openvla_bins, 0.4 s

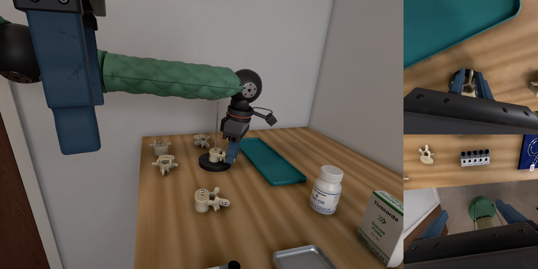R -94 -22 184, -2 93 36, 36 35 -87, 110. L 90 67 661, -10 91 39, -41 32 -86, 27. Camera 337, 2 -93 -37

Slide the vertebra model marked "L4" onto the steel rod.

128 128 128 128 128 128 255 136 120 118 128 128 128 62
